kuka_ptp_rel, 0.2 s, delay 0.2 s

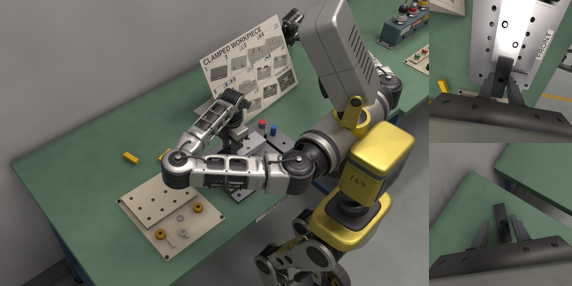R joints 85 37 -105 29 -98 56 49, 642 -530 41, 33 -38 -87, -75 -66 0, 45. L joints 92 48 -89 127 93 -92 -16, 338 152 113, 0 0 -100, -100 8 0, 28. Torso joints 408. Base. Camera -303 875 1185, 48 -48 -74, -71 -71 1

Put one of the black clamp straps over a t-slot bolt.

L: PTP_REL {A1 -0.55, A2 0.02, A3 -0.34, A4 0.03, A5 -0.75, A6 0.38, A7 -0.01}
L: GRIP(0.0)
